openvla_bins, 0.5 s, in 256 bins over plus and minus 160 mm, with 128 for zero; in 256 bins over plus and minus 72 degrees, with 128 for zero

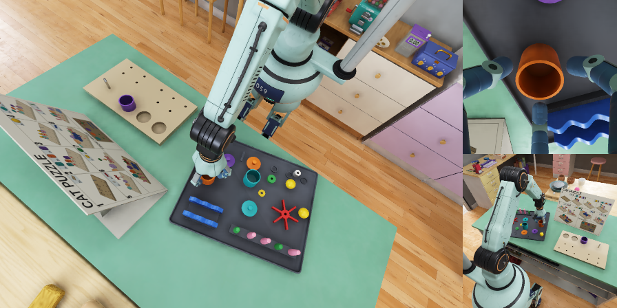R -74 59 658, -14 42 90, 33 87 -35, 60, tips 0 -38 147, 33 19 147, -33 19 147. Base. Camera 688, 14 -41 -90

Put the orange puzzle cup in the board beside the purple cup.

127 132 137 128 128 128 96 128 130 128 126 127 127 130 127 127 128 128 128
